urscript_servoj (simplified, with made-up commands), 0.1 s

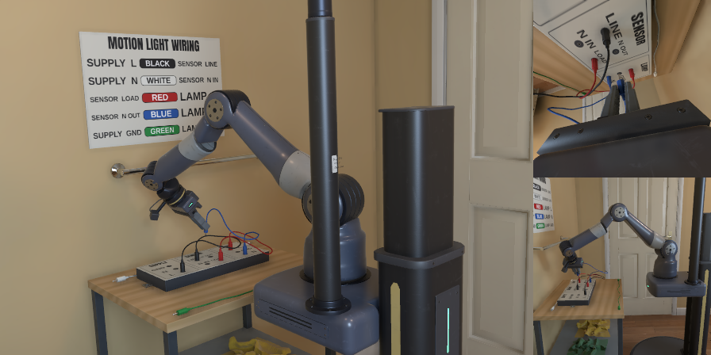R joints -13 59 59 -38 80 120, 611 -11 137, -7 -64 -77, 100 -8 -2, 13. Torso joints 486. Base. Camera -751 886 516, 75 -64 -15, -65 -76 -4
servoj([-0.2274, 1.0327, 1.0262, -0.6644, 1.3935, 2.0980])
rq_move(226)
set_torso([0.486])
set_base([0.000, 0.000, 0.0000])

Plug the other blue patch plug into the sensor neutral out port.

servoj([-0.2457, 1.1110, 1.0214, -0.7499, 1.3939, 2.1869])
rq_move(255)
